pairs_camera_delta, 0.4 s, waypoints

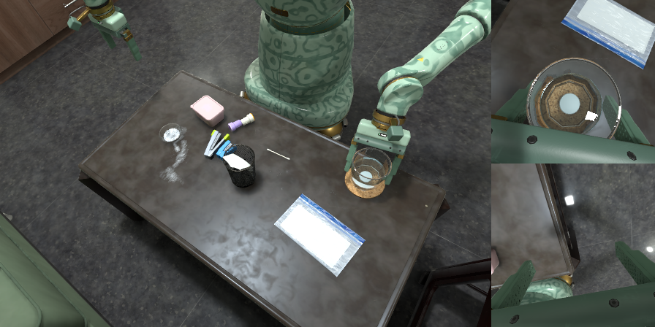R -371 -347 937, 12 52 85, -81 -45 39, 110. L 301 22 756, -16 88 44, -89 -32 32, 87. Camera 744, -11 -52 -84

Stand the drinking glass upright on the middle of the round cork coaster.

R: position x=+0 y=+0 z=+0 | L: position x=+0 y=+1 z=+2 rotation rx=+0.1 ry=+0.1 rz=+0.0 grip=+23
